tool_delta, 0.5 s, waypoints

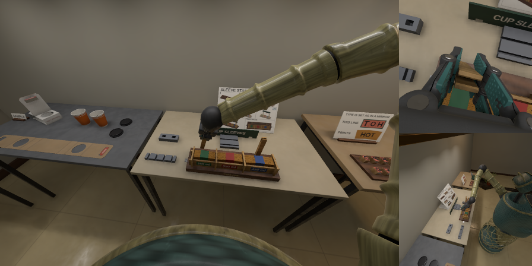R 32 468 519, -6 84 54, 98 16 -12, 23. Base. Camera 1444, 0 66 75, 100 0 0

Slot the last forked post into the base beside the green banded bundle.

R488518505500501501477 B500500500
